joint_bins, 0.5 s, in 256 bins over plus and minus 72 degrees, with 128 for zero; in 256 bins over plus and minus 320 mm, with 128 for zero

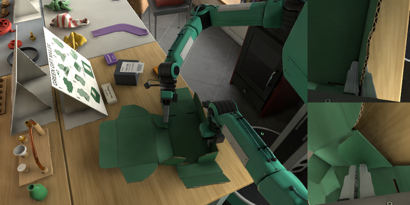R joints 69 40 -86 95 97 -38 58, 634 -50 37, 18 71 -67, -18 -65 -74, 5. L joints 84 32 -100 115 78 -81 -6, 478 88 30, 1 1 -100, -100 1 -1, 3. Torso joints 590. Base. Camera 740 477 798, -7 -64 -77, -99 15 -3

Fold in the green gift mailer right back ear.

123 146 134 133 144 121 105 18 128 128 128 128 128 128 128 0 128 128 128 128
